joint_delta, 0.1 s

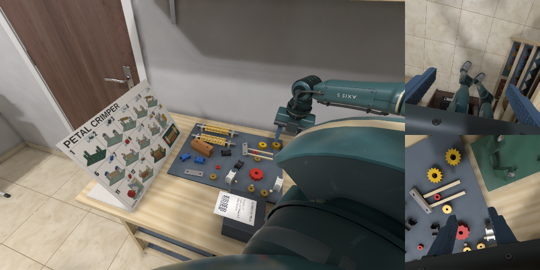R joints 81 109 -98 99 -91 72 61, 250 -601 140, 1 -2 -100, -94 -35 0, 48. L joints 103 76 -88 121 -80 101 -105, 360 329 298, 0 0 -100, 49 -87 0, 110. Torso joints 501. Base. Head -42 41. Camera 92 -56 587, 56 -51 -66, -67 -74 0

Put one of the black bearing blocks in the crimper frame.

R479429481525482463639491 B500500500
